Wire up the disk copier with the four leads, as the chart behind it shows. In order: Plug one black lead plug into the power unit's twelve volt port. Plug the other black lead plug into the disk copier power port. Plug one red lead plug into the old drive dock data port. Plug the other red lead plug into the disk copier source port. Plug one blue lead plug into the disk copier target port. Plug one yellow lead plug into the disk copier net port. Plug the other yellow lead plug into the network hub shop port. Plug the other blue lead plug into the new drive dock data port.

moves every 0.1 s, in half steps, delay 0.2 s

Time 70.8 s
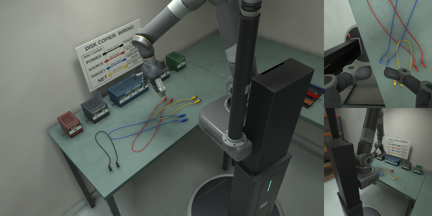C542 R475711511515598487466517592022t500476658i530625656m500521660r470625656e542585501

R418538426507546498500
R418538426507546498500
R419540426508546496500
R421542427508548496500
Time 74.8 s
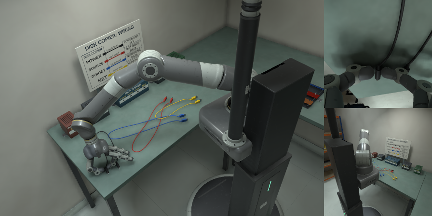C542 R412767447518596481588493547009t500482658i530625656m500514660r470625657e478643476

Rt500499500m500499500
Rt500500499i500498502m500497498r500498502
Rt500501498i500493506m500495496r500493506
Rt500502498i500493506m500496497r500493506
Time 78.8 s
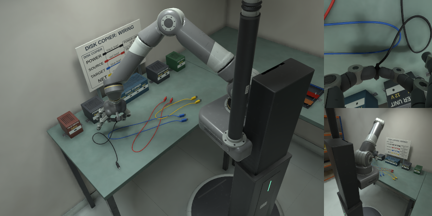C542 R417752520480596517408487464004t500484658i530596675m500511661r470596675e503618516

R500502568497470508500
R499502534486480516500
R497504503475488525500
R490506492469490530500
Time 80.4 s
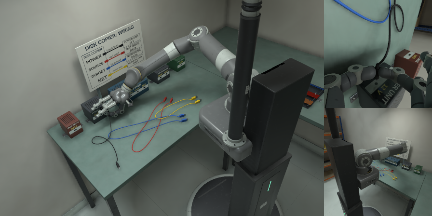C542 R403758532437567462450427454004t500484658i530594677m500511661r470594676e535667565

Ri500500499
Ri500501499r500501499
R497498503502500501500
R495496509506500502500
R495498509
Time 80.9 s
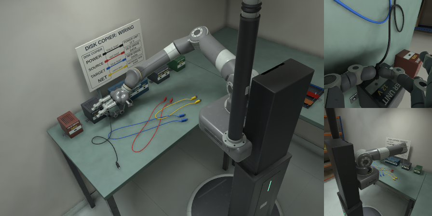C542 R403757532436567462450426454004t500484658i530593677m500511661r470593676e535667565

R496500505
R496500505
R496498505
R496500505
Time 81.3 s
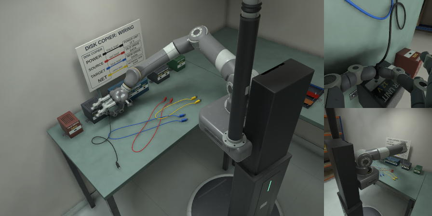C542 R402757534436567463451427453004t500484658i530594677m500511661r470594676e535667564

R496500505
R496500505
R496498507t500508495i500501500m500487493r500501500
R496498507t500509494m500485491
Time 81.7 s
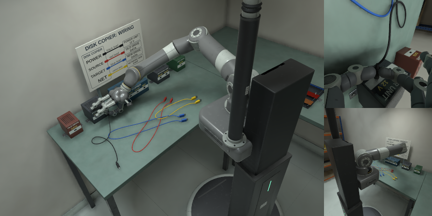C542 R401757534436567463451427453004t500484658i530594676m500511661r470594676e534667564

R495498509t500511493m500484490
R493500508t500512493m500482489
R493500508t500513492m500480487
R495498509t500514491m500479486
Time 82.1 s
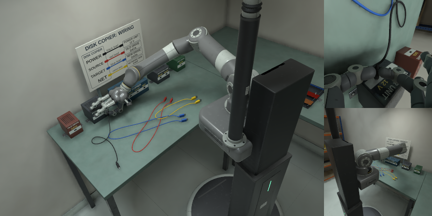C542 R400757535436567463451427453004t500484658i530595676m500511661r470595676e534668564

hold
hold
R497500503t500511493m500483489
R500500500500500500500t500504498m500493497
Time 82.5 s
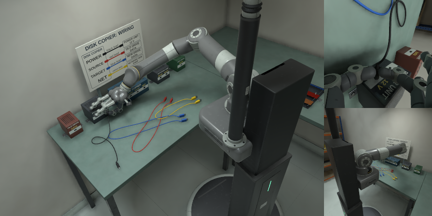C542 R400757535436567463450427453004t500484658i530595676m500511661r470595676e534668564

R500500500t500499500m500501500
R501500498t500498500m500502500
R502502494504502501500t500496500m500504500
R505504491505506504500t500495500m500504500
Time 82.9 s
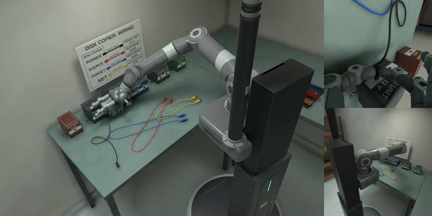C542 R400757535436567463450427453005t500483658i530595676m500512661r470595676e534668564

R506502487506510506500i500513493m500506500r500513493
R508502488506510506500i500517491m500505499r500520489
R506502487506508506500t500500499i500520487r500520488
R506502489504508506500i500516489r500515489
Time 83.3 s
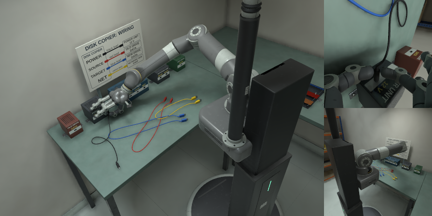C542 R401757533432567469450427453015t500479658i530602673m500517661r470602673e533661563

R504502493503506503500i500512490r500510492
R501500496t500505500i500508493m500496500r500508493
Rm500495500
Rm500495500r500502498
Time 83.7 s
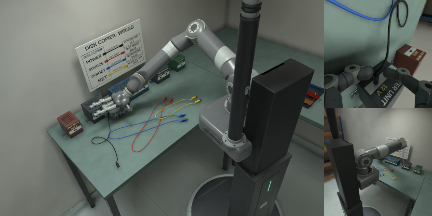C542 R402758531429565474450427453017t500479657i530621660m500519660r470621660e532656561

Rt500504500m500495500
Rm500495500
Rt500498500m500495500
Rt500498500m500494500
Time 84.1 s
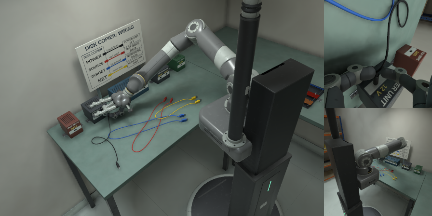C542 R402758531429565474450427453007t500484658i530619662m500514660r470624657e531656561

Rm500494499
Rm500494499
Rm500494499
Rt500502499m500498498
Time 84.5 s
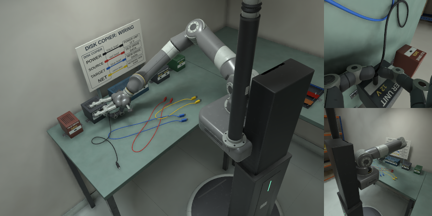C542 R402758531429565474450427453004t500481659i530619662m500509661r470624657e531656561

Rt500505498i500504497m500495496r500497503
Rt500506498i500501499m500494496r500495505
Ri500499501r500493506
Ri500496503r500493506
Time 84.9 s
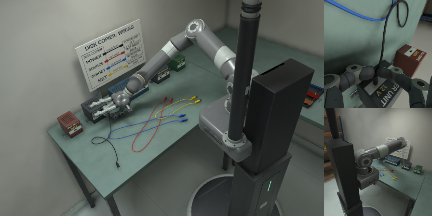C542 R402758531429565474450427453002t500482658i530621661m500507660r470623658e531656561

Ri500495504r500496503
Rt500504498r500497502
R499500502i500496503
R498498506r500497502
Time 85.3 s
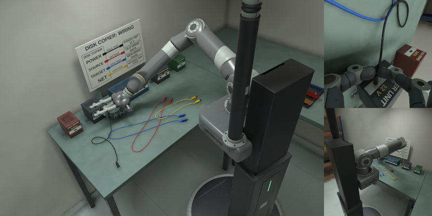C542 R402758531429565474450427453001t500483658i530617664m500507660r470616664e531656561

R497498509r500496503
R494498513i500498501r500496503
R490496516r500497502
R490496518i500498501
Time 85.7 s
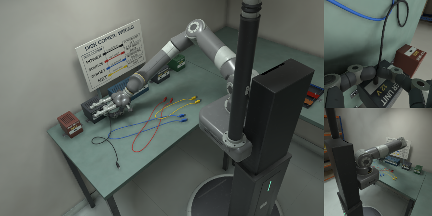C542 R402758532429565474450427453001t500483658i530613666m500507660r470612667e532657562

R489494520i500497502
R487492521r500499500
R488494517
R489494520t500505498i500497502m500493497r500498501
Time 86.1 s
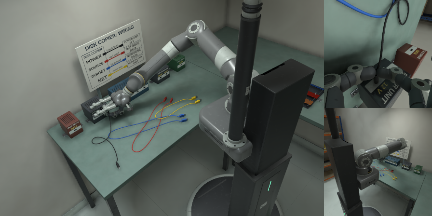C542 R401758533429566474450427453001t500483658i530610668m500507660r470610668e532658562

Ri500496502m500492496r500496503
Rt500504498m500494497r500497502
Rt500505498
R490496518
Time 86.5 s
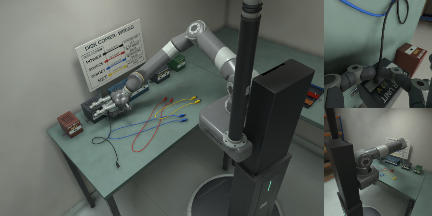C542 R401757533429566473450427453001t500483658i530606670m500507660r470607670e532658562

R496498507502500501500t500502498i500505497m500498497r500505497
R501500498500500500500t500498499i500513492m500507499r500513491
R501500496t500494500i500515489m500512500r500516489
Rt500494501i500513489m500512501r500514489
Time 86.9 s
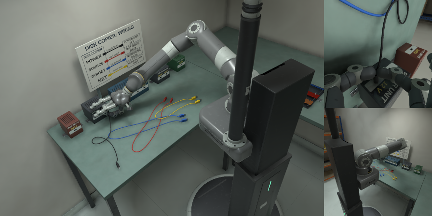C542 R401757533429566474450427453002t500483658i530608669m500508660r470608669e532657562

R505496497t500496500i500505495
R508492501t500498500i500503497
R516482508500498500500
R524472510501498498500t500499500i500503497
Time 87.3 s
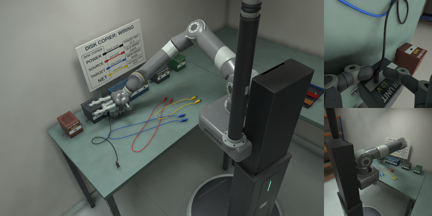C542 R402757533429566474450427453019t500478658i530618663m500520661r470624657e533656562

R525456496503496491500t500499500
R520442473504494482500i500505496
R512438458503500473500i500506495e468396451
R507442454503510467500i500505496
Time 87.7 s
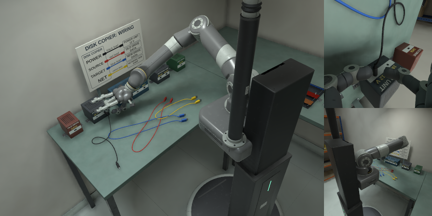C542 R407749533433569473448430451021t500477657i530616665m500521661r470625657e535645560

R505444449501520465500i500505496
R503446442497530465500i500505496
R500446439495540465500i500505496
R500448439493548464500
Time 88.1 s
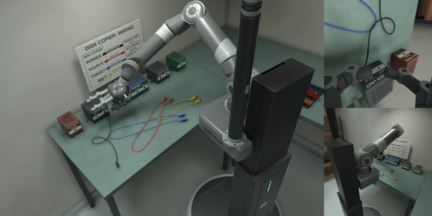C542 R409737522448583480428445457021t500477657i530621661m500521661r470625657e524621541

R498450436488554466500
R500458437485556470500i500502498
R501464441484558471500
R503472442485558476500
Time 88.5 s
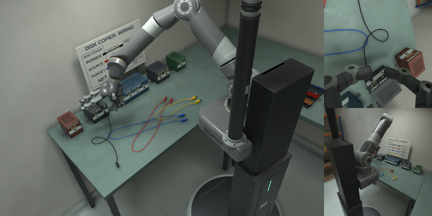C542 R409727509465593489407464493021t500477658i530623659m500521661r470625657e516607519

R503478440486560480500
R507484443486562485500
R508488446487562487500e490488454
R509496448487562487500
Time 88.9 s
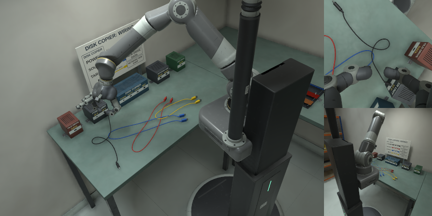C542 R410721497476597491410482539021t500477657i530623659m500521661r470625657e512603505

R508500450489562488500
R509504448494564487500
R511510449496564488500
R512516451496562488500
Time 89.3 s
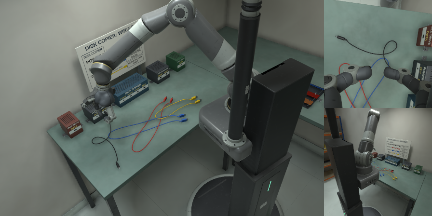C542 R412720485482598493438494578021t500477657i530623659m500521661r470625657e509601495

R514520454496562486500
R513524456498564487500
R513528456499564485500
R515534456498562482500
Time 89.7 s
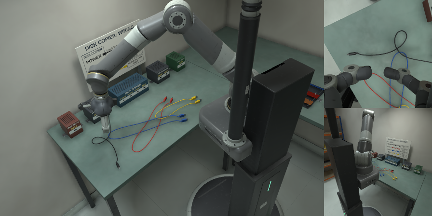C542 R415724475489599497482501598021t500477657i530623659m500521661r470625657e505603484

R514538458496562480500
R515540461496562480500
R514542465497562478500
R515546467495562477500
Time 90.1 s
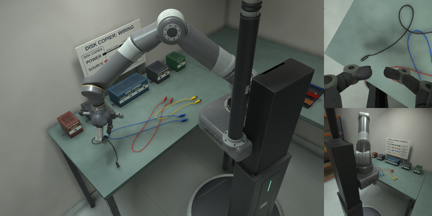C542 R419732465502600497531502595021t500477657i530623659m500521661r470625657e498609475

R514548471495560477500
R513548473494558481500
R511546479492552485500e476534509
R510542484493540489500e483526513
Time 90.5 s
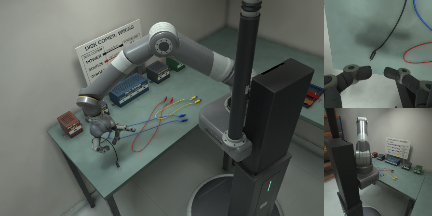C542 R422742458517598490571495570021t500477657i530623659m500521661r470625657e491618472

R506532494496526494500
R503516497
hold
hold
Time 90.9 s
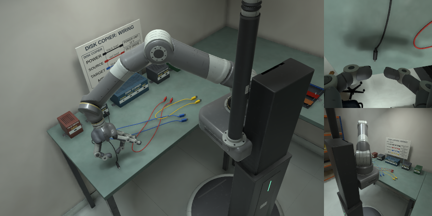C542 R424750455520596481587492549021t500477657i530623659m500521661r470625657e488623473

hold
R503524499500500500500
R504548495
R504560493500502500500
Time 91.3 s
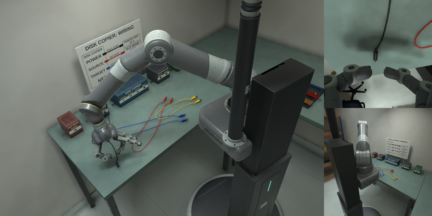C542 R424752455520596481587492549021t500477657i530623659m500521661r470625657e487624473

R502556494499502502500
R503542499
R502526501
R500516500
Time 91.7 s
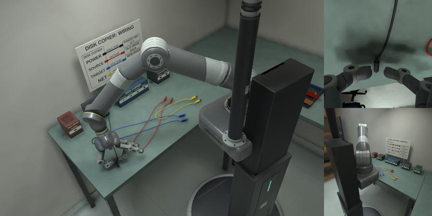C542 R425764454520596481587492548021t500477657i530623659m500521661r470625657e484630473

R500510500
hold
R502502501
Rt500504500i500502498m500495499
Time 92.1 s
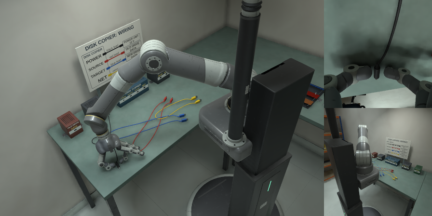C542 R425767454519596481587492548021t500477657i530623659m500521661r470625657e483632473

R500500500t500505500m500494499
R500500500
Rt500504500m500495500
Rm500495500
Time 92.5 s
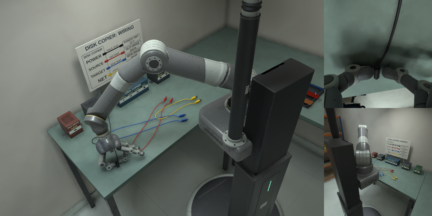C542 R425767454519596481587492548012t500481657i530622659m500516660r470625657e483632473

Rt500503500m500495500
Rt500504500m500499500
Rt500500499i500502498m500498498r500499501
Rt500501498i500498501m500496497r500493506
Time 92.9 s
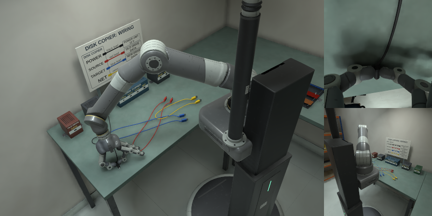C542 R425767454519596481587492548006t500483658i530622659m500513660r470625657e483632473

Ri500495504m500495497
Rt500502499i500494505m500495498r500492506
Ri500496503r500492506
Ri500496503r500492506
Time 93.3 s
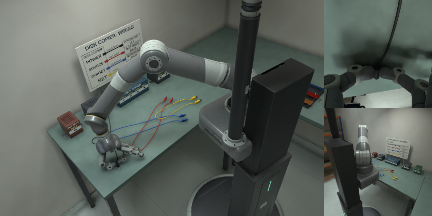C542 R425767454519596481587492548005t500483657i530616664m500511659r470618662e483632473

Rt500503499i500496503r500492505
Ri500495503r500492505
R500498500t500504498i500496503m500494497r500493504
R500492500t500505498i500497502m500492496r500497502
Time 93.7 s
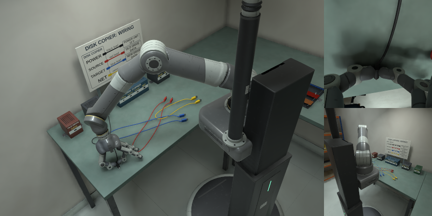C542 R425766454519596481587492548005t500483657i530615665m500511659r470608669e483632473

R500484500i500497502m500491496r500501500
R500466500t500506497i500499500m500490495r500502499
R502454501t500507497i500498501m500489495
R502464501499492502500t500508496i500495503m500488494r500497501
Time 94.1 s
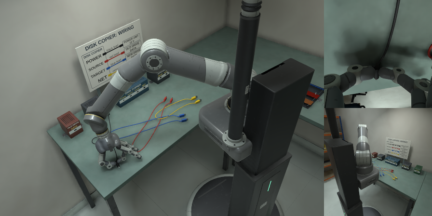C542 R425763454519596481587492548005t500483658i530612667m500511660r470606671e484629473

R505480504499480502500t500506497i500492505m500490495r500494503
R511482510500462506500t500507496i500492505m500489494r500493504
R516476520501446511500i500492504r500493504
R523474533501438511500t500508495i500494503m500487492
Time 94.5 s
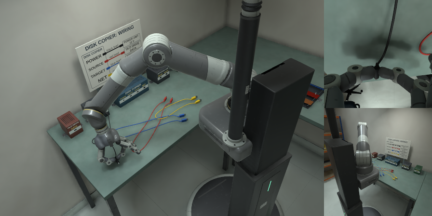C542 R426757455519597484579495562005t500483658i530605672m500511660r470601673e487624473

R524480542501436511500t500509495i500495503m500485491r500496502
R520486553499438508500t500510494i500495502m500484490e518476534
R518486559501438504500t500511494i500497501m500483490r500499500e515482537
R516490565501438503500t500512494i500499500m500482489r500501499
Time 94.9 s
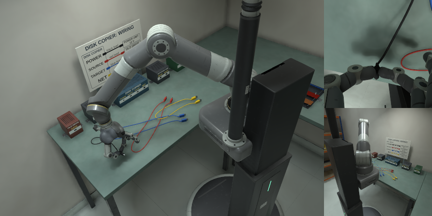C542 R431752464516598492541500591004t500483658i530598675m500511660r470596676e492617478

R515494566502436501500t500512493i500502499r500502499
R515496568502436501500t500513493m500481488
R514498570502438501500t500513492i500501500m500480487
R512498572504438499500
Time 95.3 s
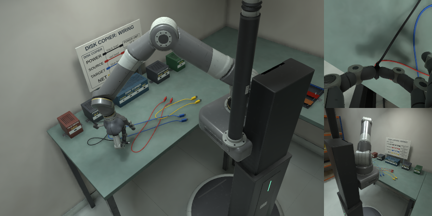C542 R434751479516599501493500600004t500484658i530597675m500511661r470597675e494614485

R510500571504438499500i500498501m500479486r500498501
R509500573504438499500
R512500576506438502500
R510500575506436502500
